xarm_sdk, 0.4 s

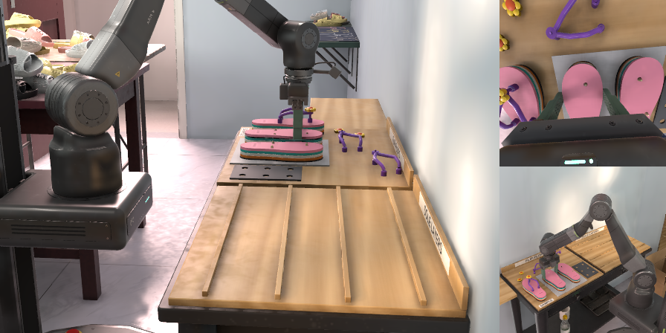R 496 291 53, 0 0 -100, 0 -100 0, 75. Base. Camera 531 -1320 459, -9 95 -30, 100 9 -1
arm.set_servo_cartesian([496.0, 291.2, 53.0, -179.9, 0.0, 0.0])
arm.set_gripper_position(579)
base.move(0.0, 0.0, 0.0)

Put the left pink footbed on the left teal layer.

arm.set_servo_cartesian([495.9, 290.9, 49.6, -179.9, 0.0, 0.0])
arm.set_gripper_position(695)
base.move(0.0, -0.1, 0.0)
